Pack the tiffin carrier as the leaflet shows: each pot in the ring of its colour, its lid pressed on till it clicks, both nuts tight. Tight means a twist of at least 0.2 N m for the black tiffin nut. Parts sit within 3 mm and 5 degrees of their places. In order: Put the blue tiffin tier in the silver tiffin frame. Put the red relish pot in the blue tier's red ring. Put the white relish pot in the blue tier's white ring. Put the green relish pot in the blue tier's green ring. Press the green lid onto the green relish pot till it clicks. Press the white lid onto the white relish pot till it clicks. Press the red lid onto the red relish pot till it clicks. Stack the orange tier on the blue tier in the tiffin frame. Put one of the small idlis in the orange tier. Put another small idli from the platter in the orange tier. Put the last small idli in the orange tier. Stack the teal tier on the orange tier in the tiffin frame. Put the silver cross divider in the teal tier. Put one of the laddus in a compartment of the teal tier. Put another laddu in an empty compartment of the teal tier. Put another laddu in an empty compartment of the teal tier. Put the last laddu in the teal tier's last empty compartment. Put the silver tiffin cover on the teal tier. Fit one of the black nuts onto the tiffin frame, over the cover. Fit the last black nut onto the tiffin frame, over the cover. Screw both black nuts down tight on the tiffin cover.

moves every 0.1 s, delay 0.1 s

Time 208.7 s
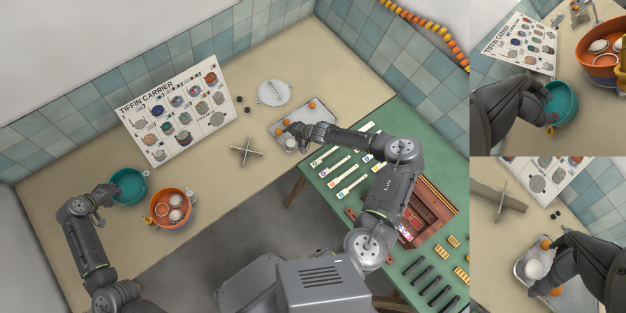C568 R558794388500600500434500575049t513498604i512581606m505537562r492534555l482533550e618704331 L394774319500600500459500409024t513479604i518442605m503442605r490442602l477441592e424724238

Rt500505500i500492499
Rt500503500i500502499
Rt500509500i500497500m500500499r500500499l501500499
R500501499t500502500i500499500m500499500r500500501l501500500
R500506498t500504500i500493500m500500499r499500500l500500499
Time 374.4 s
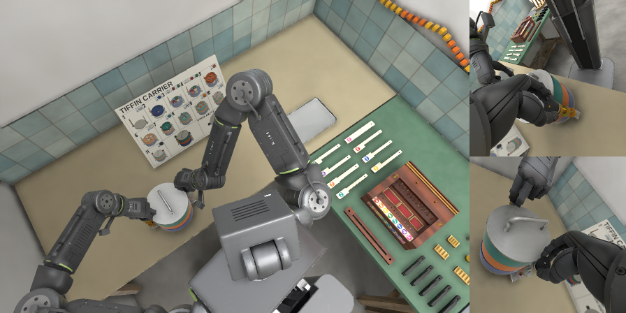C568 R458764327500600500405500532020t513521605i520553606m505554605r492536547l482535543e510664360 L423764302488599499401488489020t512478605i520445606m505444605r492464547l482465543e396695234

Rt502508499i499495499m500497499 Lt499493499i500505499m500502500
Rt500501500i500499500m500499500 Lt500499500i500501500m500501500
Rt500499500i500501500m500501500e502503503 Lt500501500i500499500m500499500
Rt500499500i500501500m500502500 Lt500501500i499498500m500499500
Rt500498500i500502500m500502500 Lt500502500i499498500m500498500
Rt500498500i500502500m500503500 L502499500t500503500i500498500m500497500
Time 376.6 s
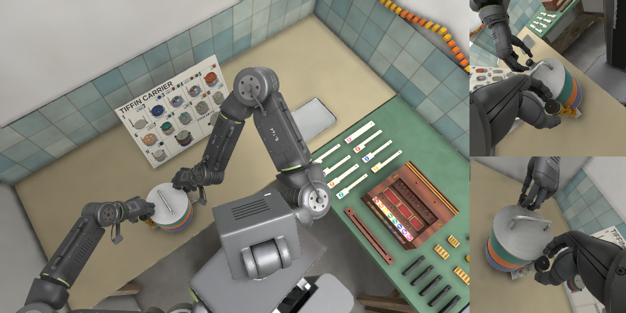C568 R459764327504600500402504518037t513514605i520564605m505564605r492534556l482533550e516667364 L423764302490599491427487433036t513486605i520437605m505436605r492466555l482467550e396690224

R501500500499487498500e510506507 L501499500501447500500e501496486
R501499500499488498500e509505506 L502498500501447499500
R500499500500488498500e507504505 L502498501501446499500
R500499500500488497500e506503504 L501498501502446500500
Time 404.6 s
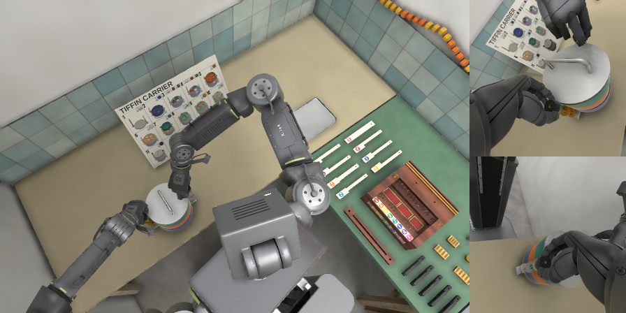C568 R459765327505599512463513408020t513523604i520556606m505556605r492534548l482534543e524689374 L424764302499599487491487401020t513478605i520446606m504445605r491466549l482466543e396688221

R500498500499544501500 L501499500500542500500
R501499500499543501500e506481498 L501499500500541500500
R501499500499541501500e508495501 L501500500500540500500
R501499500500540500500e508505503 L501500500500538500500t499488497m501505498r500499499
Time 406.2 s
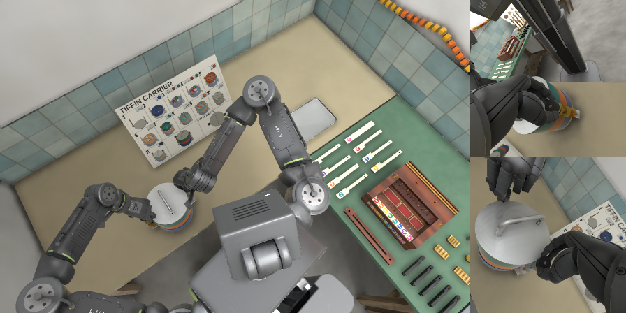C568 R459765327510599493416512553021t512522604i521555606m505556605r492536547l481535542e519690372 L423764302488599503403488520020t513478605i521446606m506444605r492465547l482465543e397693240

R501499500500503500500m500497499l500500501
hold
hold
hold
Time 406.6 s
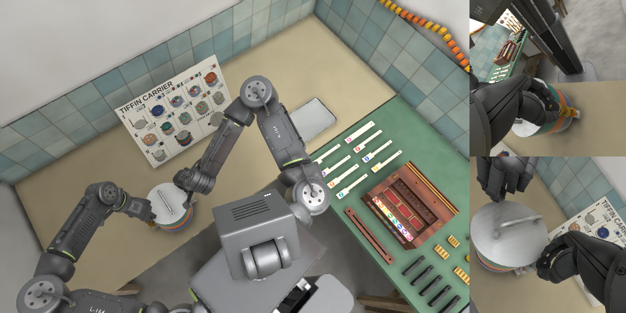C568 R459765327510599493418512555021t512522604i520555606m505556605r492536547l481535543e518690372 L423764302488599503403488522020t513478605i521446606m506445605r492465547l482465543e397692241

Rt501505499i500497499m500498499e499497499 Lt499493498i499506498m500503499
Rt500501500i500499500m500499500e497492498 Lt500499500i500501500m500501500
Rt500499500i500501500m500501500 Lt500501500i500499500m500499500
Rt500499500i500502500m500502500 Lt500501500i500498500m500498500
Rt500498500i500502500m500503500 L501500500500501500500t500502500i499498500m500498500
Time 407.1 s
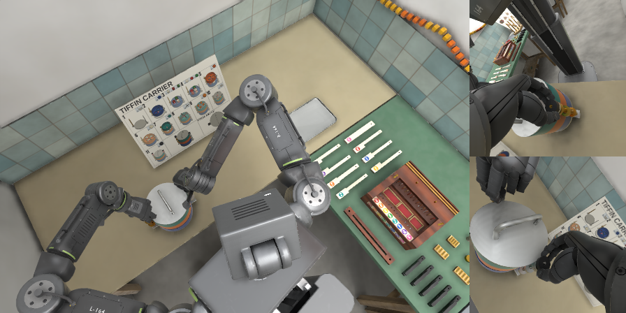C568 R459765327510599493418512555024t512520605i521557606m505557605r492536547l481535543e518688371 L423764302488599503403487522024t514479605i521444607m506443605r492465547l482465543e397692241

Rt500498500i500503500m500503500 Lt500503500i499498500m500497500
Rt500494500i499507500m500506500r500499502l500499502 Lt500506500i500491499m500493500r500500501l500500501
Rt500496500r500499503 Lt499505500i499491499r500501503l500501502
Rr500498505l501499504 Li499495499m500497500l501502505
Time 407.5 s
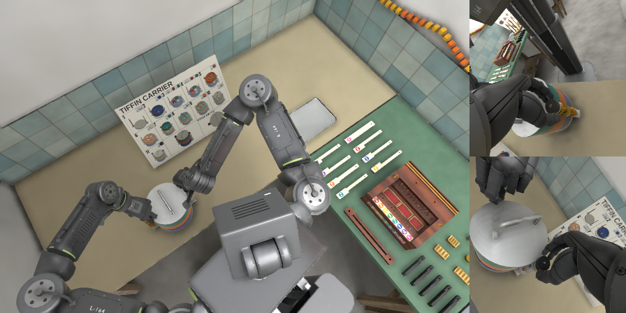C568 R459765327510599493418512555035t512516605i520563606m505562605r492535549l481534545e518688371 L423764302488599503403488523035t513484605i521436606m506437605r492465548l482465544e397692241

Rr500500503 Li499500500r500501505l500501505
Rt501500500r500500503l500500502 Li500502500l500501502
Rr500500502l500500501 Lr500500504l500500501
R501499500500498500500l500500501 L501499499500498500500t500499500r500500502l500500501
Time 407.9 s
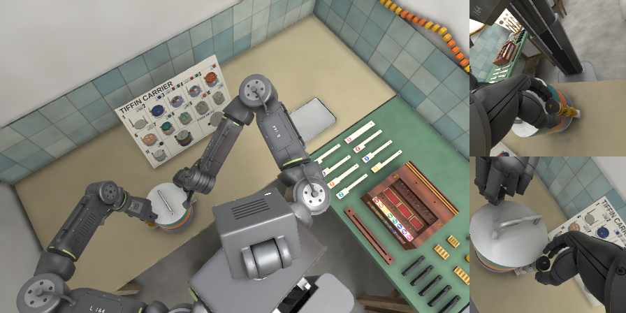C568 R459765327510599493418512555036t513515605i520564606m505564605r492535553l482534548e518688371 L423764302488599503403488523037t513486605i520436606m506436605r492466554l482467548e397692241

R501499500500493500500m501500500r500500501l500500501 L501498499500493500500r500500502
R501498499500486500500i500499500r500500501l500500501 L501498499500487500500l500500501
R501498499500477500500e511492502 L501498500500479500500l501500501
R501498499500469500500r500499501l501499501 L501499500500472500500
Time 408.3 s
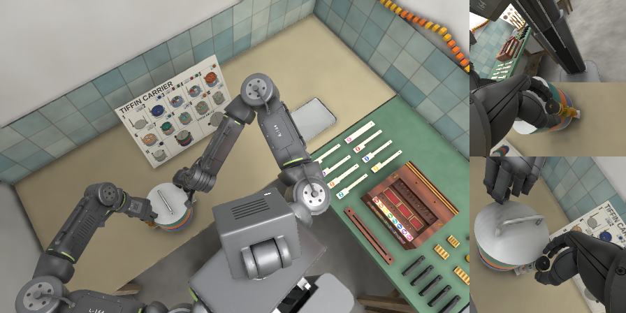C568 R459764327512599495411513544036t513515605i520564606m506564605r492535555l482534549e520687372 L423764302488599502401488511036t513485605i520436606m506436605r492466555l482467549e396692239

R501499499500460500500l501499501 L501499500500464500500e498494481
R501499499500453500500 L501499500500457500500l500500501
R501499499500446500500 L501499500500451500500
R501499499500444501500e510486500 L501499500501449500500
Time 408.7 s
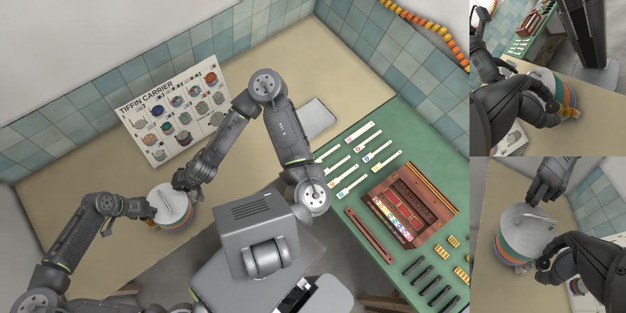C568 R459765327514599501401514496036t513515605i520563606m506564605r492534555l482533550e525682373 L423764302488599495407487467036t513485605i520436606m506436605r492466556l482467550e396690231

R500498499499445501500e507496501 L501499500501450500500
R500498499499447501500 L501499500501452500500e501490481
R500498499499450501500e500513503 L501498500501454499500e501499481
R500499499499450501500 L501498500501455499500
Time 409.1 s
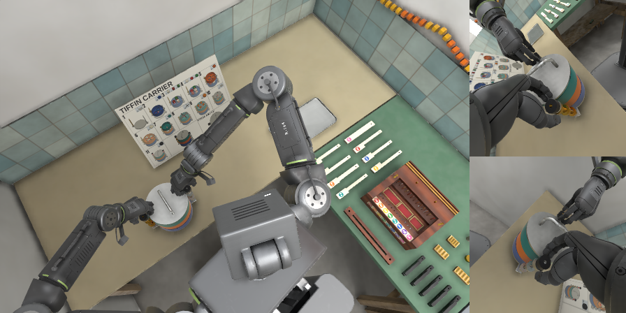C568 R459764327511599509421514440036t513515605i520563606m506564605r492534555l482533550e526681373 L423764302491599490438487422036t513485605i520436606m506436605r492466556l482467550e396687224

R501499499499448501500 L501499500501453499500e500503487
R502499499499445500500 L501499500501451500500
R502499498499443500500 L501499500501449500500
R502499498499442500500e474523493 L501499501501448500500
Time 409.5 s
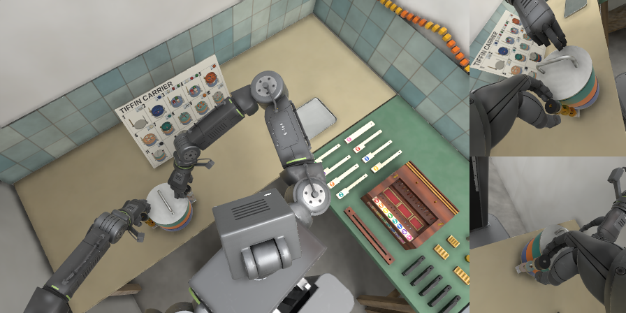C568 R459764327505599513468514406036t513515605i520563606m506564605r492534555l482533550e524691374 L423764302498599487487487402036t513485605i520436606m506436605r492466556l482467550e396689220

R501499498499445500500e471511490 L500498501502450500500
R501500499499449500500 L500499501502454500500
R501500499499456500500e472501488 L500499500501459501500e499508517
R502500499500463500500e474496488 L500500500501466501500
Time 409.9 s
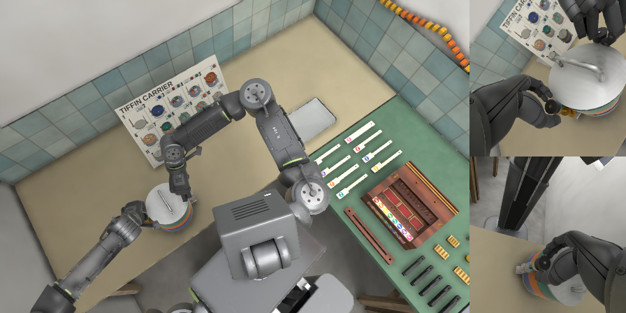C568 R459764327497599512526512404036t513515605i520563606m506564605r492534555l482533550e515694371 L423764302505599489538488408036t513485605i520436606m506436605r492466556l482467550e395693223

R502501500500472500500e479488489 L501500500500474500500
R502501500501481500500 L501501500500482500500e500497514
R501500500500489500500e488492493 L502500500500490500500
hold
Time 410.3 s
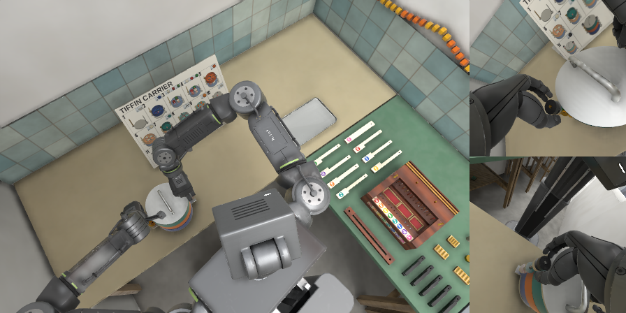C568 R459765327494599511550512414036t513515605i520563606m506564605r492534555l482533550e510691368 L423764302507599490559488421036t513485605i520436606m506436605r492466556l482467550e395692227

hold
hold
hold
Rt500502500i500497500m500498500 Lt500497500i500503500m500502500
Rt500505500i500494500m500495500 Lt500494500i500506500m500505500
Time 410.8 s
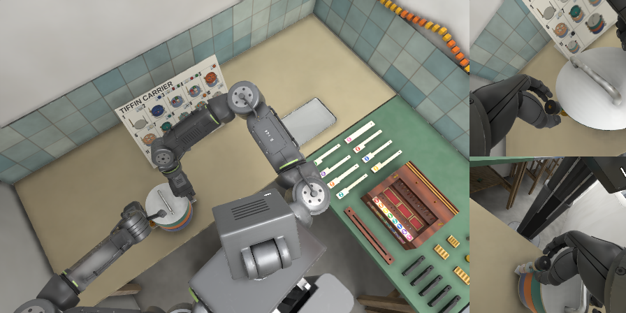C568 R459765327494599510551512415035t513516605i520563606m506563605r492534555l482533550e509690368 L423764302507599491560488421035t513484605i520437606m506437605r492466556l482467550e395692228

Rt500505500i500493500 Lt500493500i500506500m500505500
Rt500505500i500493500m500495500 Lt500494500i500506500m500505500
Rt500504500i500493500m500495500 Lt500494500i500506500m500505500
Rt500505500i500499499m500495500 Lt500499500i500506500m500505500
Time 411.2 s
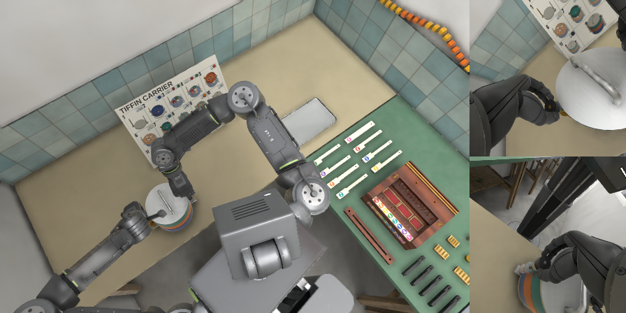C568 R459764327494599510551512415023t513521605i520556606m506558606r492534555l482533550e509690368 L423764302507599491560488421022t513478605i520444606m506442606r492466556l482467550e395692228

Rt500502500i500496499m500499500 Lt500496499i500502499m500502499
Rt500506498i499493498m499497498r500500499 Lt500491497i499504498m500503498r500500499l500500499
Rt500510497i499491498m499495498r500500497l500500498 L501500499t501485496i499505498m499505498r500500497l500500498
Rt501512497i498490498m500494498 Lt501485496i499506498l501500498
Rt501511497l501500498 Lm500506498l501500498
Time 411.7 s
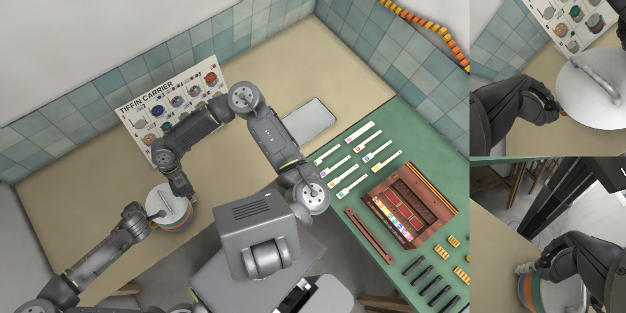C568 R459765327494599510551512415021t513523604i520555606m505556605r492534553l482533548e509690368 L423764302507599491560488421020t513477605i520445605m505443605r492466553l482467548e395692228

R501499500501504500500r500500498l501501498 L501499500500504500500r500500498l501500498
R501500500501510500500i499491497r500500498 L501499500500508500500r500500498l500500498
R501500500500518500500r500500498l500500498 L501499500500515500500
R500500500500525500500 L501499500500522500500r500500498l500500498
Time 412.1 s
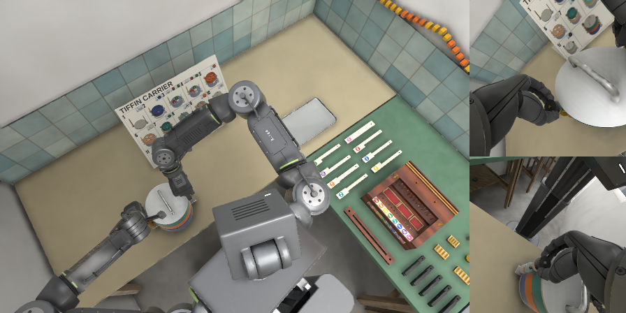C568 R459765327495599511543512411020t512523604i521554606m506556605r492534551l483533546e511690368 L423764302507599490554488417020t514477605i520445605m506443605r492466551l482467546e395692227

R500499500500533500500r500500498l500500498e515496507 L501499500500529500500
R500499500500539501500 L501499500500534500500r500500498l500499498
R500499500500543501500e522487508 L501499500500537500500
R500499500500545501500t503511497r500501498l500501499 L501499500500539500500
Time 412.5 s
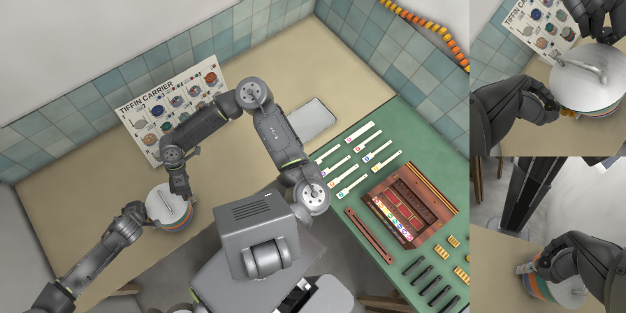C568 R459765327500599513505513401020t512523604i521555606m506556605r492534549l482533544e516688371 L423764302503599488522487403020t514477605i520445605m506443605r492466549l482466544e396690222

R500499501500546500500 L501499500500540500500t499487496r500499499l500499499
R500499501500546501500e514477501 L501499500501540500500e501495498
R500499501500546501500e513476500 L501499500501540500500
R500499501500546501500r499501499l500501499e510479499 L501499500501540500500
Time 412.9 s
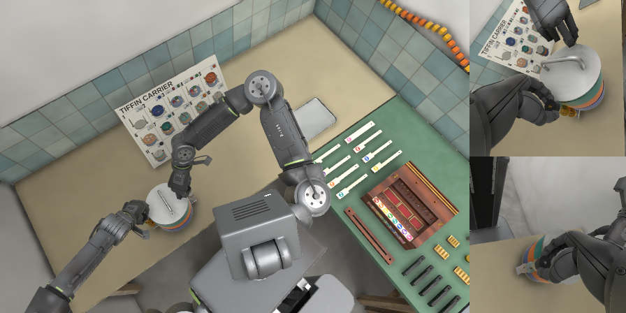C568 R459765327506599512456513411020t513523604i521555606m506557605r492535548l482534543e522681372 L423764302497599488477488403020t514477605i520445605m506443605r492466548l482465543e396688221

R501499501499543501500e509484499 L501499500500537500500r499499499
R501499500499539501500e506489499 L502499500500534500500
R501499500499533501500e506497501 L502499500500530500500
R501499500500529500500e507508504 L502499500500526500500
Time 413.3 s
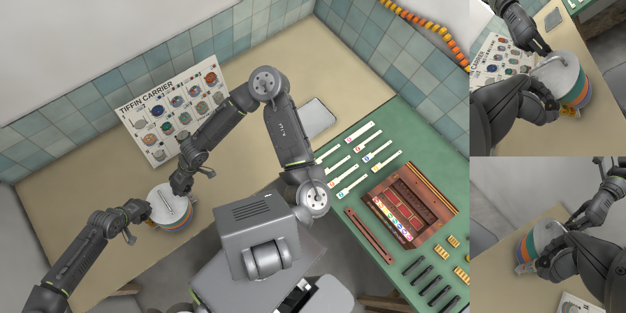C568 R459765327510599508421513440020t513523604i521555606m506556605r491535547l482535543e524677372 L423764302492599490442488420020t514477605i520444605m506443605r491465547l482465543e396688223

R501499500500529500500e511518508 L502499500500526500500
R501499501500532501500 L502499500499528500500
R501499501500538501500 L502499500499533500500
R501499501500542501500 L502499500499536500500
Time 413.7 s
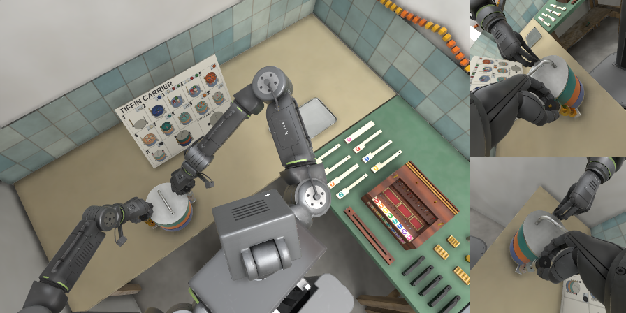C568 R459765327513599504405513470020t513523604i521555606m506557605r491535547l482535543e527683374 L423764302490599493420488441020t514477605i520444605m506443605r491465547l482465543e395691226

R501499501500545501500 L502499500500539500500t497487496i499507498r500499500
R501499501500546501500e488518498 L502499500500540500500
R501499501500546501500 L502499500500540500500e502502526
R501499501501545501500e476506493 L502499500499540500500
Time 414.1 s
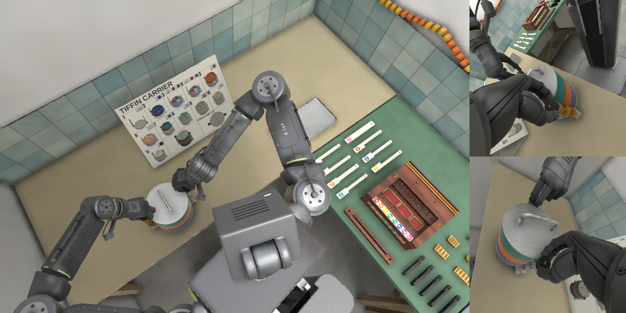C568 R459765327513599497403513520020t513523604i521555606m506556605r491535547l482535543e525690374 L423765302488599499403488481020t513477605i520445605m506443605r491464547l482465543e396694232

R501499501501541500500e472497490 L502499500499537500500
R501499501500537500500e470485487 L502499500499533501500
R501499500500529500500e472479486 L502499500499526501500e504496521
R502499500500523500500e476478486 L502499500499520501500e504491519
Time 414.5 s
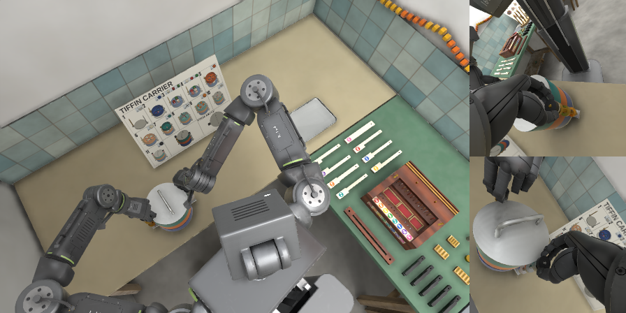C568 R458765327510599492420513559020t513522604i521554606m506556605r491535547l482535543e516687371 L423765302488599503403488519020t513477605i520445605m506443605r491464547l482465543e396693240

R502499500501514500500 L502499500499513500500
hold
Rt503512497r500501500
R502499500500501500500
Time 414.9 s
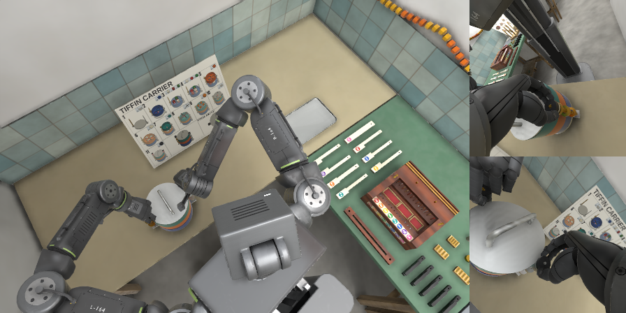C568 R458765327509599492428512568020t513522604i521554606m506556605r491536547l482535543e512683368 L423765302489599504405488529020t513477605i520445605m506443605r491464547l482465543e397692242

hold
hold
Rt502507499i499495499m500497499 Lt499492498i499504499m500504499
Rt500501500i500499500m500499500e498494498 Lt500499500i500501500m500501500
Rt500499500i500501500m500501500 Lt500501500i500499500m500499500
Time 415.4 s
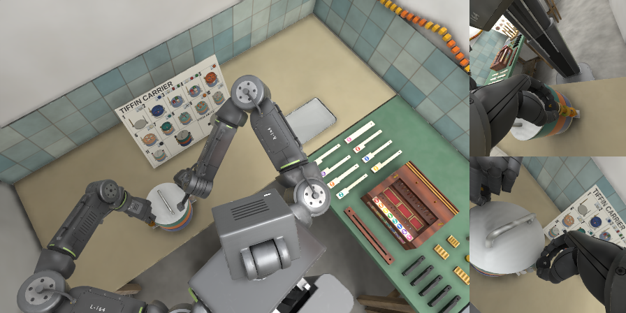C568 R459765327509599492428512569022t513521604i521555606m506556605r491536547l482535543e512683368 L423764302489599504405488529021t514478605i521444605m506443605r491464547l482465543e397691243

R501499500t500499500i500501500m500502500 Lt500501500i500499500m500498500
Rt500498500i500502500m500502500 Lt499502500i500498500m500498500
Rt500497500i500502500m500503500 L502499499500500501500t499502500i500497500m500497500
Rt500494500i499508500m500506500r500499502l500499502 Lt499507500i500494500m500495500r500500501l500500501
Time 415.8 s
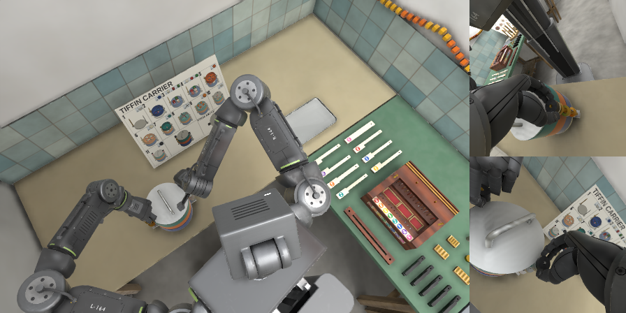C568 R459765327509599492429512569027t513519605i521557606m506559605r491536547l482535543e512682368 L423764302488599504405488530026t513480605i521442605m506440605r491464547l482465543e397691243

Rt500495500i499507499r500499503l500499503 L501499499t499505500r500503503l501502503
Rt500498500r500498506l501498505 Li499497500r500502505l500502504
Rl500499503 Lr500501503l500501502
Rr500500503l500500502 Lr500500502l500500501
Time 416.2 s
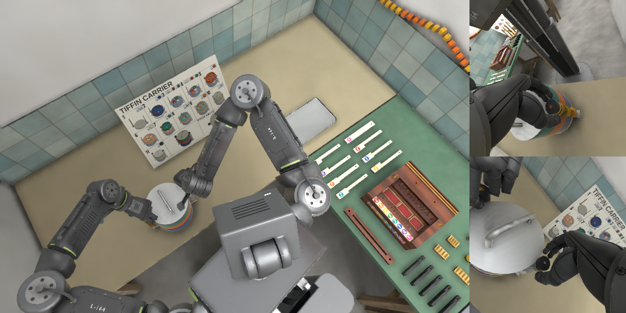C568 R459765327509599492428512569036t513515604i520564605m506564605r492534552l482533547e512682368 L423764302488599504405487530036t513485605i520437605m506436605r491466552l482467547e397691243

Rr500500502l500500501 Lr500500502l500500501
R501499500500498500500i500499500r500500502l500500501 L501499500500499500500
R501499500500493500500l500500501e504495501 L501499500500494500500r500500502l500500501
R501498500500486500500r500500501l500500501 L501498500500488500500r500500502l501500501
R501498499500479500500r500500501 L501498499500481500500l501500501
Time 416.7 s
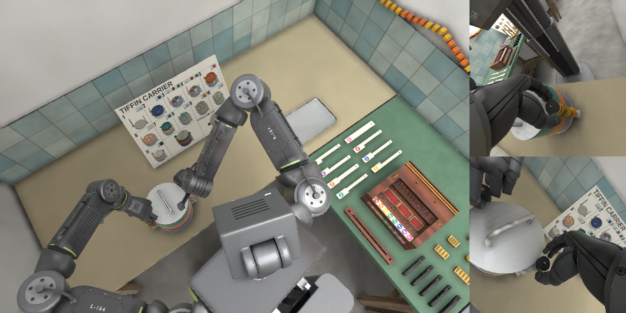C568 R458764327510599492426512566036t513515605i520563605m506564605r492534555l481533549e513681368 L423764302488599503404487526036t513485605i520437605m506436605r492466554l482467548e397691242

R501498499500471500500 L502498499500474500500l500500501e498496487
R501499499500462500500l501500501e520491506 L501499500500467500500l500500502
R501500499500455500500 L501499500500461500500
R501499499500449500500e525496509 L501499500501456500500
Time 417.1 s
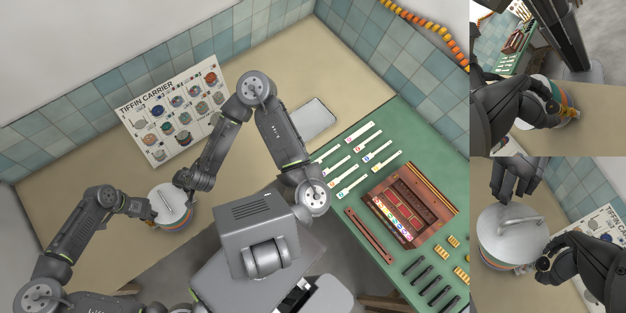C568 R459764327512599496408513537036t513515605i520563605m506564605r492534556l482533550e518678370 L423764302487599499401487497036t513485605i520437605m506436605r492466555l482467550e396690236

R502499499499446500500e527505511 L501499500501453500500
R502499499499443500500e523510510 L501499500501451500500
R501499500499446501500e517513508 L501499500501453499500e500493478
R500499500499452502500l500499500e511515506 L501499500501459499500e500500480
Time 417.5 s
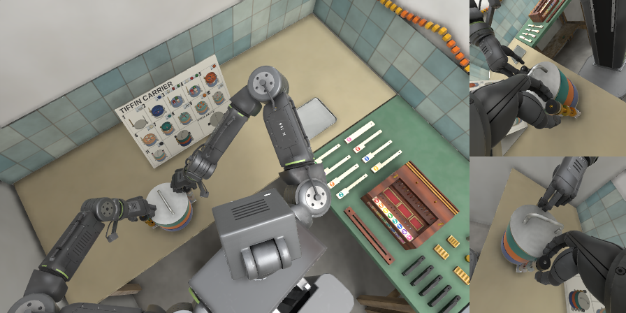C568 R459764327514599504404515477036t513515605i520563605m506564605r492534556l482533550e526680373 L423764302488599493416487447036t513485605i520437605m506436605r492466555l482467550e396687228

R499499499499459502500 L501499500501464499500e500503484
R500499499499461501500e501515503 L501499500500467499500e500506487
R500499499499460500500 L501499500500465500500e499506486
R501499499499454500500 L501499500500461500500
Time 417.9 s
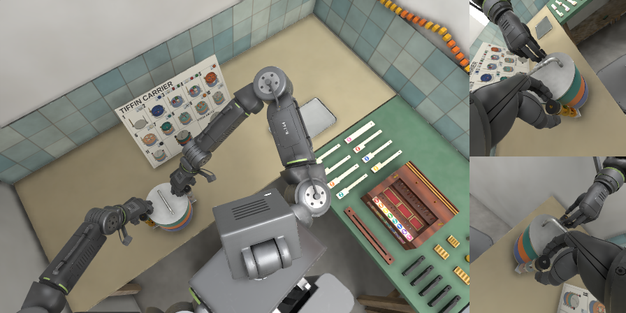C568 R459764327510599509425513435036t513515605i520563605m506564605r492534556l482532550e527684374 L423764302493599489445487417036t513485605i520437605m506436605r492466555l482467550e396688223

R502500498499449500500 L501499500501456500500
R502500498499445500500 L501499500501453500500
R502499498499445500500 L501499500501452500500
R502499499499448500500e475516492 L500499501501454500500
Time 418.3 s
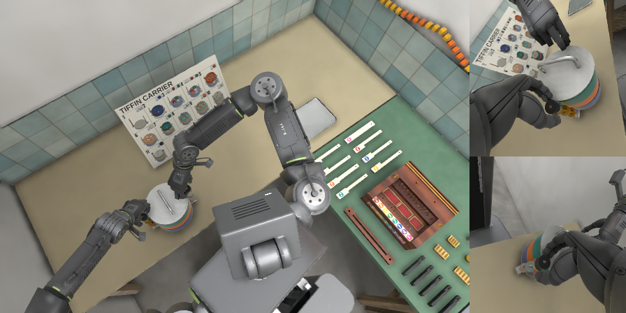C568 R459764327504599512472513405036t513515605i520563605m506564605r492534556l482532550e523693374 L423764302499599487490487401036t513485605i520437605m506436605r492466555l482467550e396690220

R502499499499452500500e473505490 L500499501502458501500e499508510
R502500499500458500500 L500499501502464501500
R501500499500465500500e477499490 L501500500501470501500
R501501499500474500500e481495491 L501500500500477500500
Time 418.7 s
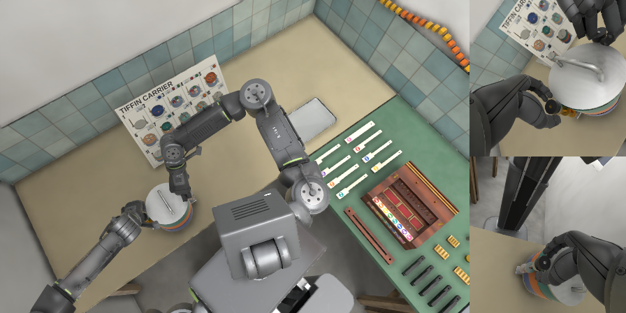C568 R459764327498599512524512404036t513515605i520563605m506564605r492534556l482532550e515694371 L423764302504599489535488407036t513485605i520437605m506436605r492466555l482467550e395693223

R501501500500482500500e485490492 L501500500500484500500
R502500500500489500500 L501500499500491500500
R501499500
hold
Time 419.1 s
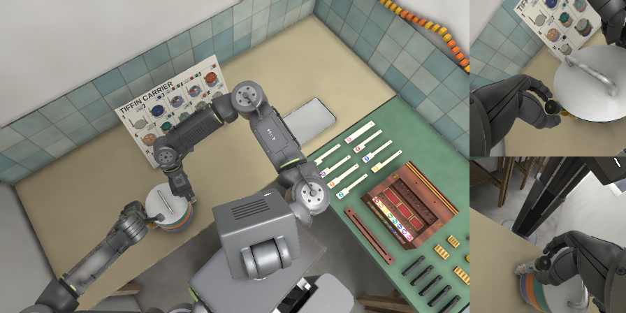C568 R459765327495599511543512411036t513515605i520563605m506564605r492534556l482532550e511692369 L423764302506599490551488415036t513485605i520437605m506436605r492466555l482467550e395694225

hold
hold
Rt500505500i500496500m500495500 Lt500494500i500505500m499505500
Ri500495500
Rt500505500m500494500 Lt500494500i500505500m500505500
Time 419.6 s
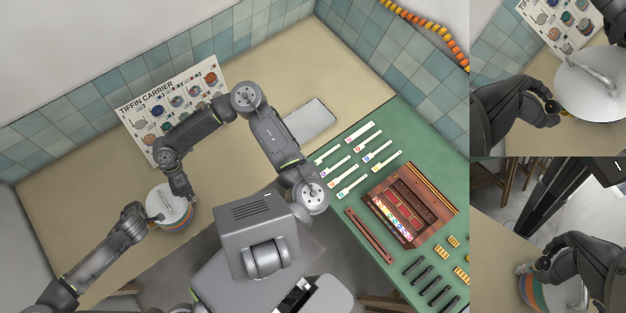C568 R459765327495599511544512411029t513519605i520560605m506560605r492534556l482532550e511692369 L423764302506599490552488415028t513481605i520441605m505440605r492466555l482467550e395694225

Rt500504500i500496500m500494500 Lt500494500i500505500m500505500
Rt500504500i500496500m500494500 Lt500495500i500505500m500505500
Rt500504500i500496500m500500499 Lt500500499i500501500m500503500
Rt500501500i499500500m499497499 Lt500495498i500503499m500502499l500500499
Rt500505498i499498499m499495498r500500499 Lt501489497i499505498m500504498r500500498l500500498
